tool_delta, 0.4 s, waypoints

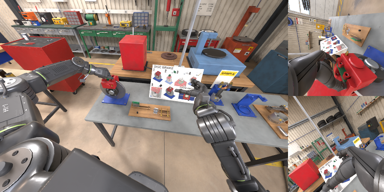R 178 265 318, -51 23 83, 84 -9 54, 81, tips 13 -10 103, 18 89 104, 3 90 105, -11 90 102, -24 88 86. L -265 416 585, 8 79 61, -99 1 13, 42, tips 12 -2 105, 12 -76 105, 5 -37 61, -9 -35 53, -18 -34 48. Base. Camera 1458, 0 72 69, 100 0 0

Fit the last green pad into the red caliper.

R500500500500500500500 L492497488499500499499t500500500i500503500m500500500r500501502l501501503 B500500500
